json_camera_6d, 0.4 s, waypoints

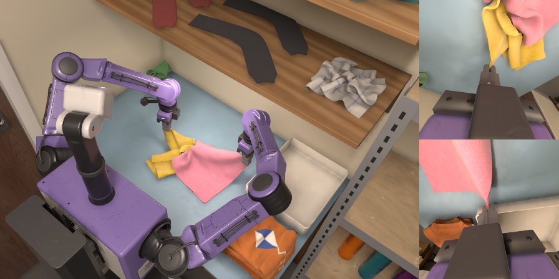R 140 79 1345, -7 67 74, 64 -53 55, 3. L -171 -49 1435, -11 60 79, -29 74 -61, 3. Base. Camera 1189, 4 -64 -76
{"right": {"position": [0.140, 0.079, 1.345], "rotation": [-0.762, -0.517, 0.391, 0.643, -0.534, 0.548], "gripper": 0.003}, "left": {"position": [-0.171, -0.049, 1.435], "rotation": [0.951, 0.295, -0.093, -0.289, 0.741, -0.606], "gripper": 0.003}, "base": [0.000, 0.000, 0.000]}

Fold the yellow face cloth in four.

{"right": {"position": [0.139, 0.074, 1.331], "rotation": [-0.762, -0.517, 0.391, 0.647, -0.565, 0.512], "gripper": 0.002}, "left": {"position": [-0.174, -0.073, 1.445], "rotation": [0.892, 0.428, -0.145, -0.430, 0.702, -0.568], "gripper": 0.000}, "base": [0.000, 0.000, -0.001]}
